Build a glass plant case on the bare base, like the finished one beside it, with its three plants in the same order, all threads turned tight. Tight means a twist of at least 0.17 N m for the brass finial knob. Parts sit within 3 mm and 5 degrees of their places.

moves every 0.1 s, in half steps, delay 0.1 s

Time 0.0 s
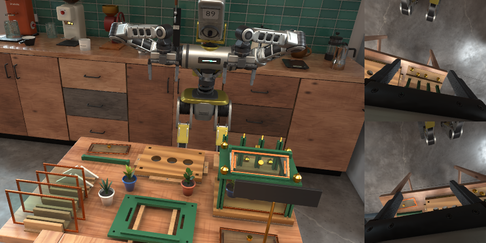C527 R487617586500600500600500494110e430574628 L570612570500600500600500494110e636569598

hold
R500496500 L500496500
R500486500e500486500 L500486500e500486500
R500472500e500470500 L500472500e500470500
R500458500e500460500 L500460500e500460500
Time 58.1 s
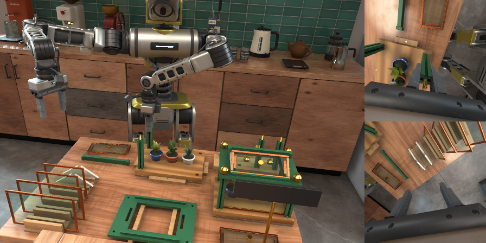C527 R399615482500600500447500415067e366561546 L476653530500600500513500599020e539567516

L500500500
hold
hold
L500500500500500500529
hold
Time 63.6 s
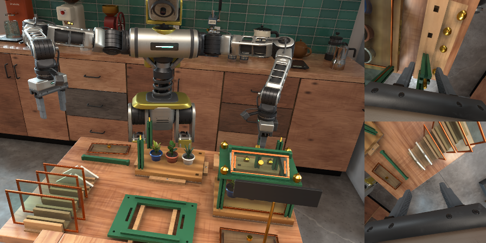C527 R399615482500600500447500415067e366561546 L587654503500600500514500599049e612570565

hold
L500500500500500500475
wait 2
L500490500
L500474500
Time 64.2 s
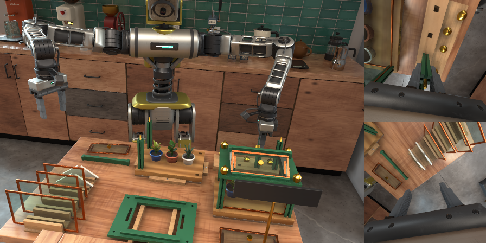C527 R399615482500600500447500415067e366561546 L587654503500600500514500599020e612570565

L496454499
L491434499
L477426493
L456432487
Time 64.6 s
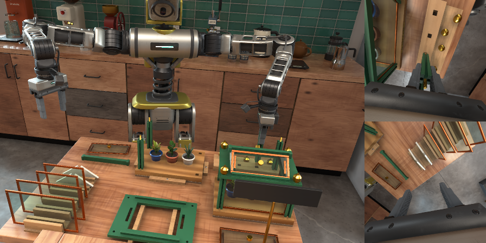C527 R399615482500600500447500415067e366561546 L586642503500600500513500599020e612567567

L434450480
L416472475
L406490472
L404502471
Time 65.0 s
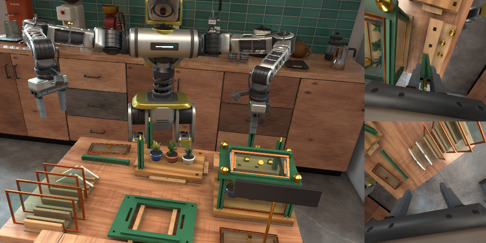C527 R399615482500600500447500415067e366561546 L570633498500600500514500599020e607563556

L404504471e456486430
L404504471e449486430
L402504472e444490432
L403504474
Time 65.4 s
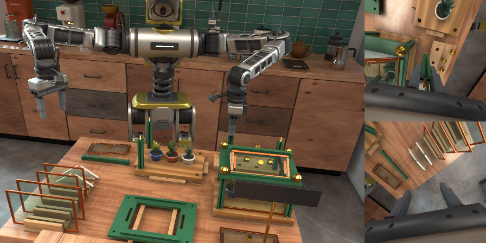C527 R399615482500600500447500415067e366560546 L549634492500600500514500599020e596561541

L406506472
L411512473
L428526480
L456544487
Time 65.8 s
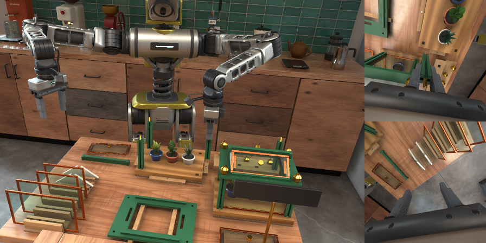C527 R399615482500600500447500415067e366560546 L529636487500600500514500599020e582562529

L481550494
L495540497
L500522500
hold
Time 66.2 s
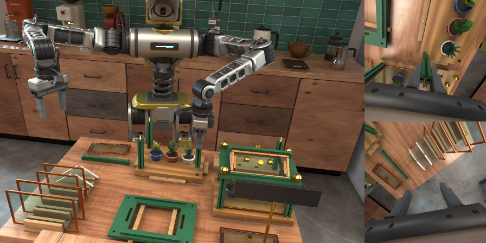C527 R399615482500600500447500415067e366560546 L525646485500600500514500599020e580567526

L502502499
hold
hold
L501502502
L500506500
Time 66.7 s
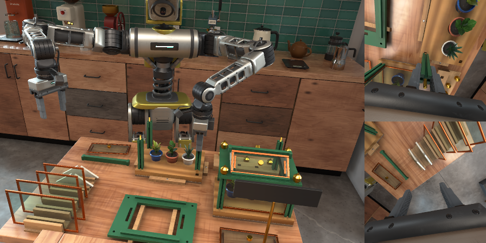C527 R399615482500600500447500415067e366560546 L525646485500600500514500599020e580567526

L500510500
L500512500
L500512500
L500512500
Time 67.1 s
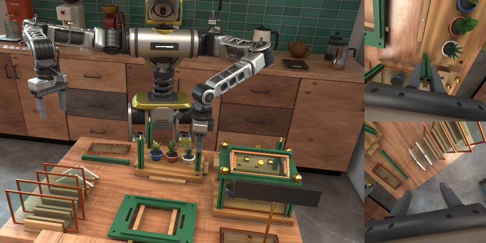C527 R399615482500600500447500415067e366560546 L525649486500600500514500599020e579568526

L499510498
L500512500
L500516500
L500518500e497502499
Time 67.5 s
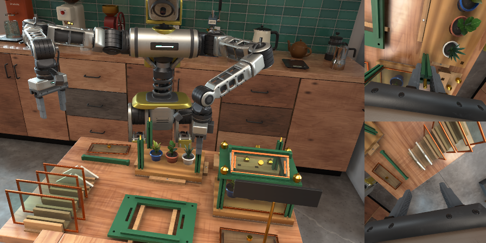C527 R399615482500600500447500415067e366560546 L525650485500600500513500599020e579569526

L500520500
L500522500
L500524500
L501526502
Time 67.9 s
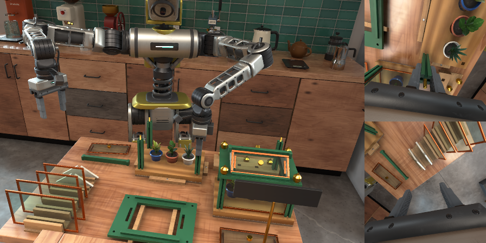C527 R399615482500600500447500415067e366561546 L525652485500600500513500599020e578569525

L501524502
L501524502
L500522500
hold
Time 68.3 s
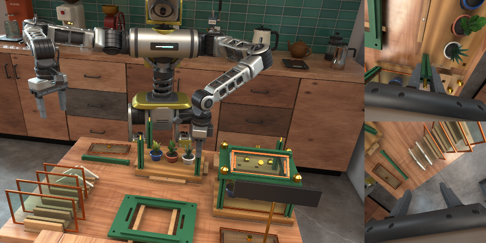C527 R399615482500600500447500415067e366561546 L525653485500600500513500599020e578570525

hold
L501502497
hold
hold
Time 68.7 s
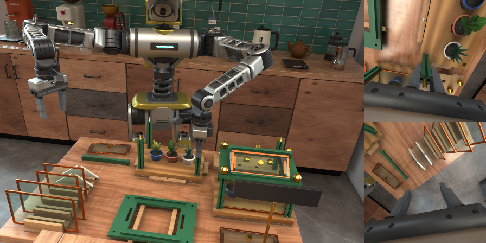C527 R399615482500600500447500415067e366561546 L525653485500600501514499599020e578570525

L499502498
L500500500500500500500
hold
hold
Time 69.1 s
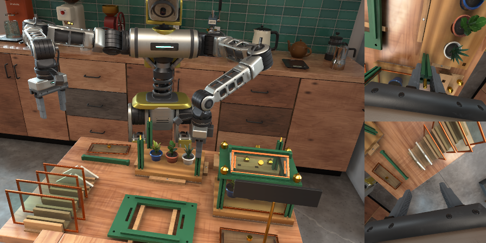C527 R399615482500600500447500415067e366561546 L525653485500600501514499599020e578570525

hold
hold
L500500500500500500529
hold
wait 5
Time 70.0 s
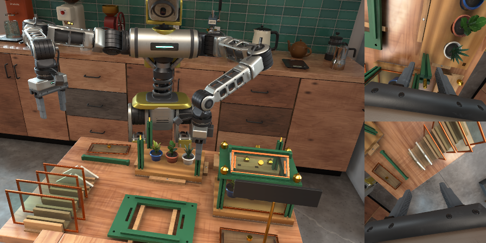C527 R399615482500600500447500415067e366561546 L525653485500600501513499599049e578570525

hold
L500496500
L501488502
L501468502498500501500
L499438503
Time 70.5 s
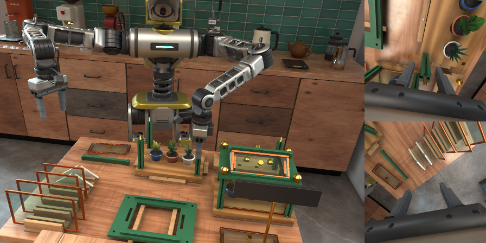C527 R399615482500600500447500415067e366561546 L525650485500600500514500599049e579568526

L503416501
L509410503
L530420507
L559438512
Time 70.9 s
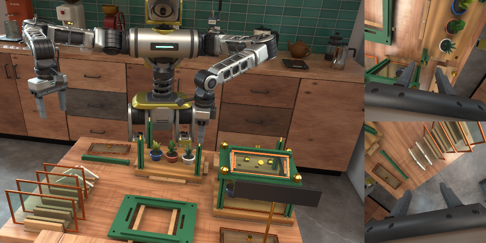C527 R399615482500600500447500415067e366561546 L530630486500600499514501599049e584560530

L583462516
L597490520e561496558
L604508520
L604514520
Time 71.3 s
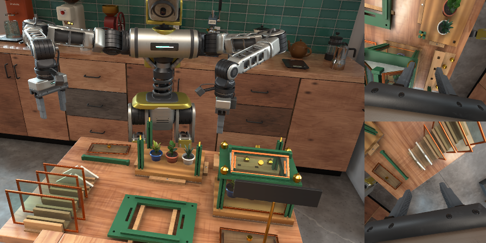C527 R399615482500600500447500415067e366561546 L548627490500600499514501599049e597559542

L604516522
L604518522
L604516522
L606516520e532512559
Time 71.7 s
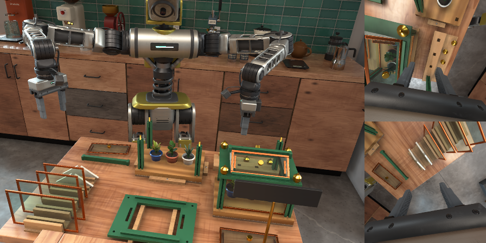C527 R399615482500600500447500415067e366561546 L571631494499600500514501599049e607564556

L606516520
L604514520
L597514520
L586512518
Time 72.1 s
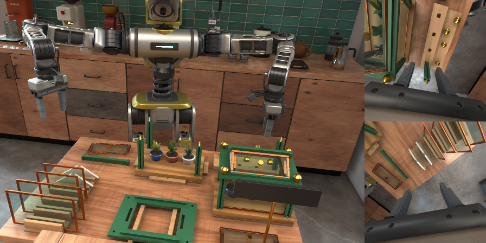C527 R399615482500600500447500415067e366561546 L593634499499600500514500599049e612567568

L568510513
L545508508
L525504504
hold
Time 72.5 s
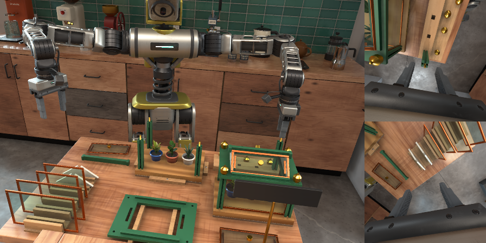C527 R399615482500600500447500415067e366561546 L604636501500600500514500599049e614569572

L503500501
hold
hold
L499514498
L501528497501500497500
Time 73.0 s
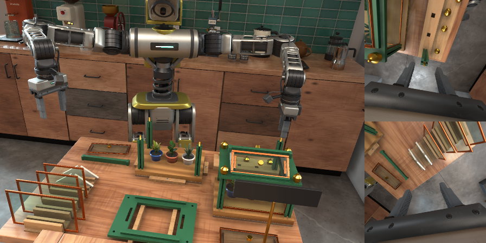C527 R399615482500600500447500415067e366561546 L604637501500600500514500599049e614569572

L502544499
L499554498500500500500
L500558500
L500552500e496506487
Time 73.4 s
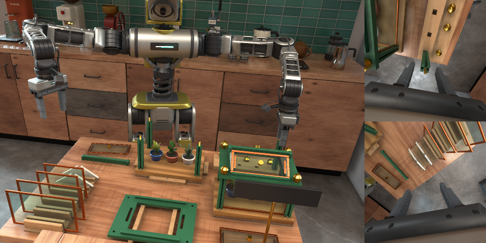C527 R399615482500600500447500415067e366561546 L605648501501600500514500599049e613572569

L500538500
L499524498
hold
L501504502
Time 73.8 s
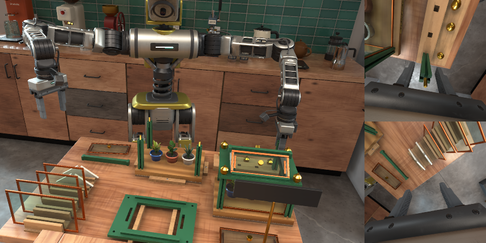C527 R399615482500600500447500415067e366561546 L605654501501600500514500599049e613572567

hold
hold
L500500500500500500460
L500500500500500500460
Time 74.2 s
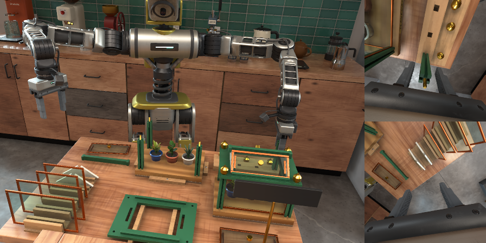C527 R399615482500600500447500415067e366561546 L605654501501600500514500599047e613572567

L500500500500500500460
L500500500500500500481
L500496500
L500482500
L497464499
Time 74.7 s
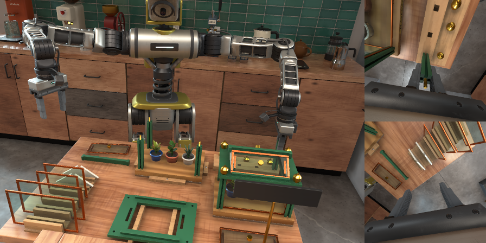C527 R399615482500600500447500415067e366561546 L605653501501600500514500599020e613572568

L494442500
L485426505
L463426510
L442440517
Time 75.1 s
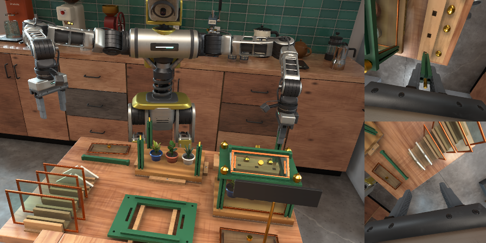C527 R399615482500600500447500415067e366561546 L602640501501600500513500599020e614569572

L421462522
L410484526e499490498
L404498528e496488487
L401502527e492488477
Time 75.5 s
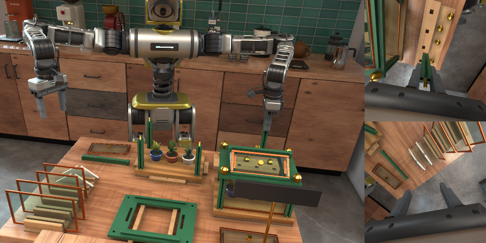C527 R399615482500600500447500415067e366560546 L585633507501600500514500599020e613567571

L399504527e490490470
L400504529
L402504529
L402502529
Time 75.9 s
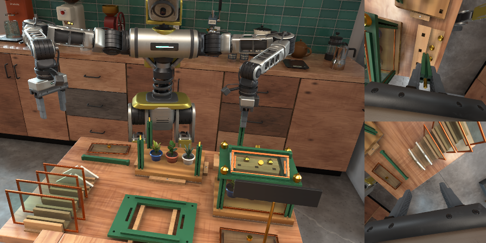C527 R399615482500600500447500415067e366561546 L563634513501600500514500599020e611565563

L402502529
L402504529e463482434
L406510527e456480430
L413516525e452490432
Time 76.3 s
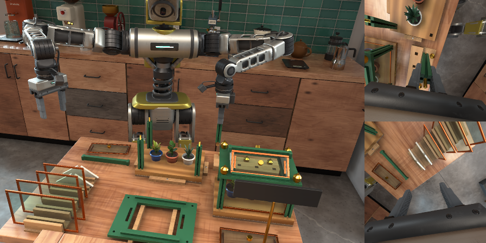C527 R399615482500600500447500415067e366561546 L542635519501600500514500599020e602561549

L439534518
L467550509
L489546504
L498532501
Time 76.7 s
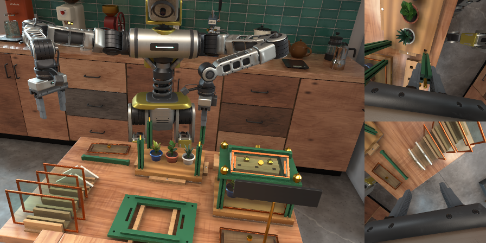C527 R399615482500600500447500415067e366561546 L531643523501600500514499599020e596565540

L499516498
hold
hold
hold
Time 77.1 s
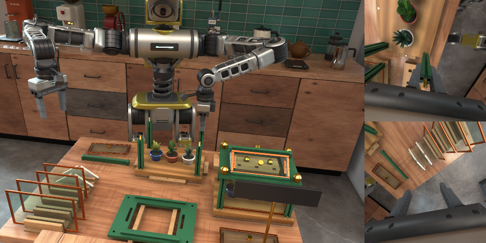C527 R399615482500600500447500415067e366561546 L530646523501600500514500599020e596566539

L501502502
L500506500
L500510500
L500512500
L500512500
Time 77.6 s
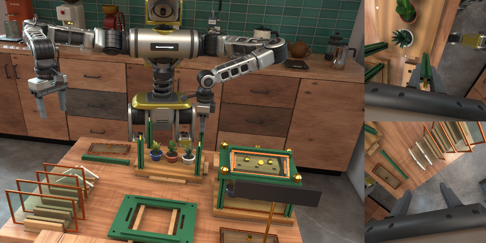C527 R399615482500600500447500415067e366561546 L530648523501600500513500599020e595567539

L500512500
L500510500
L500512500
L500514500
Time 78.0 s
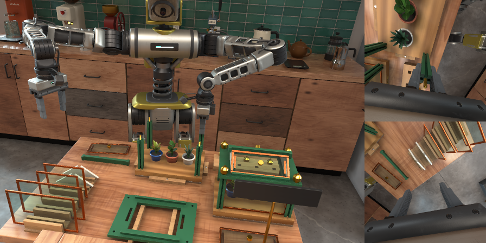C527 R399615482500600500447500415067e366561546 L531650523501600500514500599020e595568539

L500516500
L500518500
L500520500
L500522500
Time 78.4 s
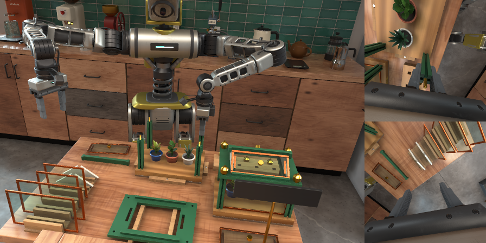C527 R399615482500600500447500415067e366561546 L530652522501600500514500599020e595569538

L500522500
L501522502
L501520502
L501520502
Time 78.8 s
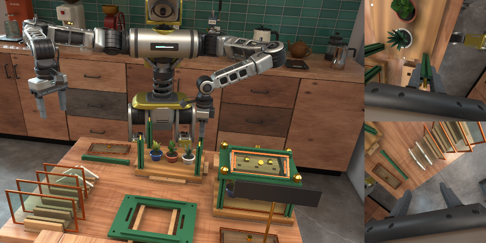C527 R399615482500600500447500415067e366561546 L530653522501600500514500599020e595570538

L501500497500500500500
L502500499
hold
hold
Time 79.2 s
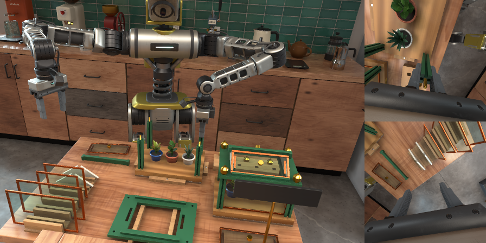C527 R399615482500600500447500415067e366561546 L530653522501600500514500599020e595570538

hold
hold
R500500500500500500464 L500500500500500500517
hold
hold
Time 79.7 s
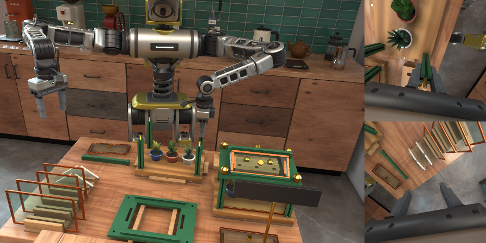C527 R399615482500600500447500415037e366561546 L530653522501600500514500599037e595570538

hold
R500502500
R503510491500496500500 L500488500
R507520477500492500500 L500468500
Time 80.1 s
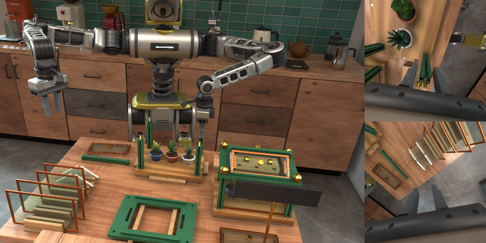C527 R400616481500600500448500415031e366561545 L530652523501600500514500599037e595570538

R513534456500486500500 L500446500
R518550439500480500500 L500428500
R522560427500476500500 L504430499500496500500
R523564423500474500500 L509446497500490500500
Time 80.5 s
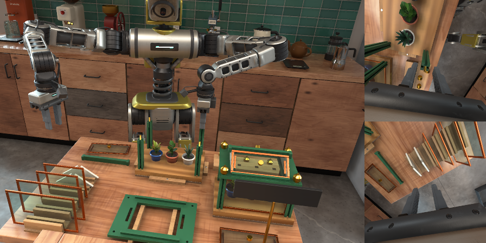C527 R404627467500600501462501407031e373561534 L531637522501600499512501599037e597563542

R524564420498474501500 L521466493500482500500
R524564420498474501500 L531480492500474500500
R521558425498476501500 L537488490500466500500e521492531
R521550436497480499500 L538490487500464500500
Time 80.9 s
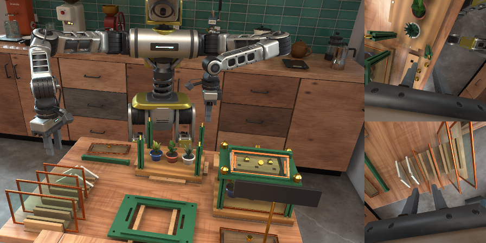C527 R408639453499600501478501402031e387567519 L537633521501600499494501600037e601561548

R513538451497484499500 L540488487500462500500
R508526468500488500500 L542488488500462500500
R504512482 L542488488500462500500
R502504493 L540488489500462500500
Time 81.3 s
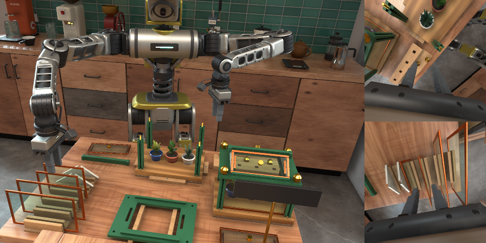C527 R410645445500600501487501401031e395572513 L546630518500600500466501594037e606562555

R499500498498500501500 L540486487500464500500
L540486487500464500500
R498500501 L540488487500462500500
L540488489500462500500
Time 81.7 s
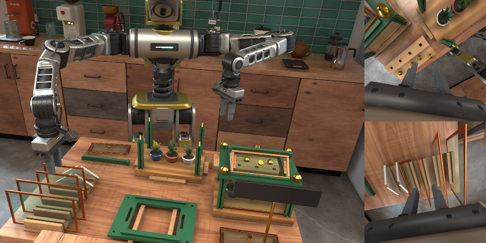C527 R410645445500600500487500401031e395572513 L555627515500600500438500579037e609563561

L542488488500464500500
L542488488500464500500e507498521
L540488487500462500500e506494519
L540488487500462500500
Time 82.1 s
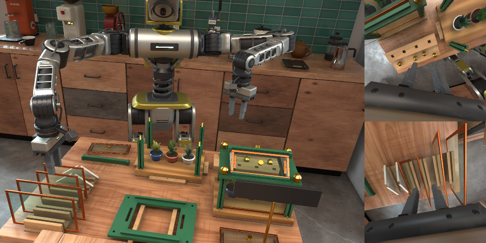C527 R410645445500600500487500401031e395572513 L564624512500600500419500558037e611563566

L540488489500464500500
L540486489499464498500
L540486487499462498500
L540488487500462500500
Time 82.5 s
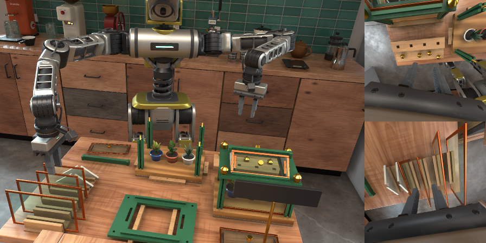C527 R410645445500600500487500401031e395572513 L572622509500600500407500537037e612563569

L542488488500464500500
L542488488500464500500
L540488487500462500500
L540488487500462500500
